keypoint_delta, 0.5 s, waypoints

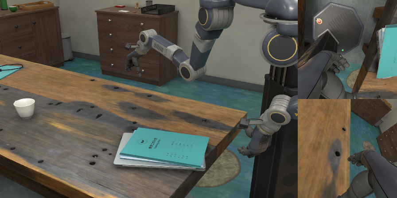R -89 574 1664, 0 100 0, -61 0 79, 96, tips 15 -12 123, 21 106 124, 4 106 125, -13 107 122, -28 104 102. L 313 597 1014, -29 34 89, -10 -94 33, 63, tips 15 -8 124, 21 -86 125, 4 -85 126, -13 -86 122, -26 -84 110. Camera 698, -1 40 92, 100 1 0

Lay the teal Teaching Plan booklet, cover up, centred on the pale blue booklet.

done
